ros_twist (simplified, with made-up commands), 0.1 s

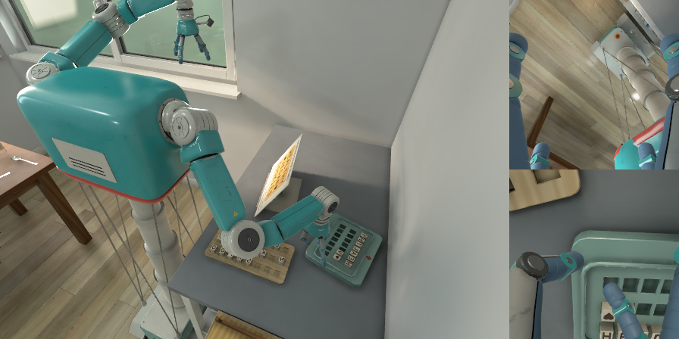R 120 -633 78, -2 1 -100, 53 -85 -2, 28, tips 0 -21 123, 93 0 111, 0 21 123, -96 0 108. L 418 -16 568, 0 0 -100, 0 -100 0, 126, tips 0 73 123, 73 0 123, 0 -73 123, -73 0 123. Base. Camera -476 -656 894, 70 30 -65, 39 -92 0

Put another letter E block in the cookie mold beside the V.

right_twist: {linear: {x: -0.026, y: 0.106, z: 0.001}, angular: {x: 0.01, y: 0.02, z: 0.73}}
right_gripper: {position: 0.029}
right_thumb: {thumb_x: 0.000, thumb_y: 0.000, thumb_z: 0.000}
right_index: {index_x: 0.000, index_y: 0.000, index_z: 0.000}
right_middle: {middle_x: 0.000, middle_y: 0.000, middle_z: 0.000}
right_ring: {ring_x: 0.000, ring_y: 0.000, ring_z: 0.000}
left_twist: {linear: {x: 0.000, y: 0.000, z: 0.000}, angular: {x: 0.00, y: 0.00, z: 0.00}}
left_gripper: {position: 0.126}
left_thumb: {thumb_x: 0.000, thumb_y: 0.000, thumb_z: 0.000}
left_index: {index_x: 0.000, index_y: 0.000, index_z: 0.000}
left_middle: {middle_x: 0.000, middle_y: 0.000, middle_z: 0.000}
left_ring: {ring_x: 0.000, ring_y: 0.000, ring_z: 0.000}
cmd_vel: {linear: {x: 0.000, y: 0.000}, angular: {z: 0.00}}
